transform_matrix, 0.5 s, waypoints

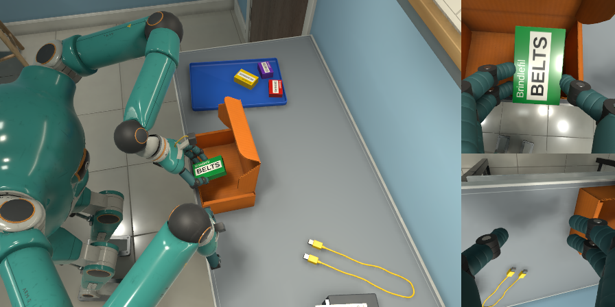R 505 -246 133, 14 26 -96, -23 95 22, 66, tips 0 -42 145, 12 41 147, -12 40 147. L 482 -53 121, 60 11 -79, 19 -98 1, 45, tips 0 30 144, 12 -31 146, -12 -31 146. Base. Camera 524 -587 991, 3 56 -83, 100 -4 1
right matrix: -0.962 -0.234 0.139 0.505 -0.193 0.947 0.257 -0.246 -0.191 0.221 -0.956 0.133; gripper: 0.066; thumb: 0.000 -0.042 0.145; index: 0.012 0.041 0.147; middle: -0.012 0.040 0.147
left matrix: 0.773 0.195 0.604 0.482 0.159 -0.981 0.112 -0.053 0.614 0.009 -0.789 0.121; gripper: 0.045; thumb: 0.000 0.030 0.144; index: 0.012 -0.031 0.146; middle: -0.012 -0.031 0.146
base: 0.000 0.000 0.000

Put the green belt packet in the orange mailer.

right matrix: -0.962 -0.234 0.139 0.505 -0.193 0.947 0.258 -0.246 -0.192 0.221 -0.956 0.133; thumb: 0.000 -0.042 0.146
left matrix: 0.785 0.192 0.589 0.499 0.161 -0.981 0.105 -0.049 0.598 0.013 -0.801 0.099; gripper: 0.030; thumb: 0.000 -0.002 0.131; index: 0.012 -0.003 0.137; middle: -0.012 -0.005 0.138
